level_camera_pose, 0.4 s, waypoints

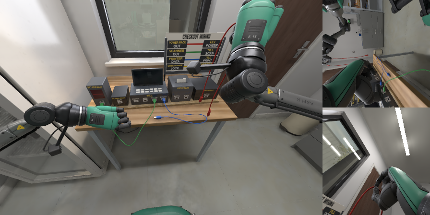R 217 25 381, 35 6 93, 0 -100 7, 0, tips 18 39 107, 19 52 109, 7 44 64, -10 43 56, -22 42 51. L -153 337 288, 22 66 72, -96 0 29, 17, tips 17 -24 106, 17 -70 107, 6 -43 74, -10 -40 66, -22 -39 60. Base. Head -6 34. Camera 1282, 1 68 73, 100 -1 0
R554506345535506593500400507000t500500500i500500500m500500500r500500500l500500500 L462584322522566572404500529017t500500500i500500500m500500500r500500500l500500500 B500500500 E500500

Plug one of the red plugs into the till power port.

R529507347519508598499400508000t500506497i501495496m500501499l501500500 L470582324523565572405500530017m500499500
